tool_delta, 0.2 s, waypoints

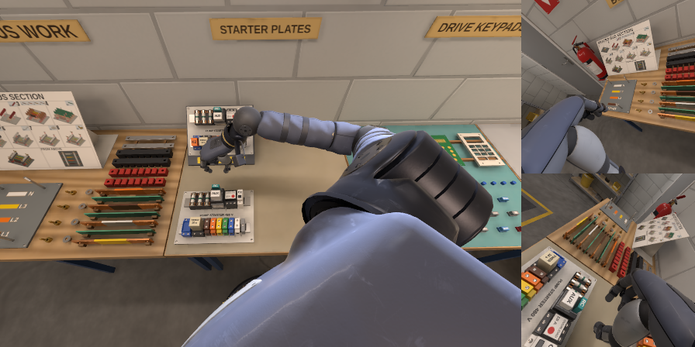R -138 562 371, -1 100 0, -100 -1 -1, 22, tips 16 22 124, 15 72 125, 7 44 67, -10 42 58, -22 40 52. L -566 296 1, 0 100 0, 70 0 -72, 96, tips 15 12 123, 21 -106 124, 4 -106 125, -13 -107 122, -28 -104 102. Base. Head -44 57. Camera 727, 0 84 54, 100 0 0

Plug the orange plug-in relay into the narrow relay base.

R456474485500501505503t499497500i500502500m500500506r500497504l500499503 L500501500 B500500500
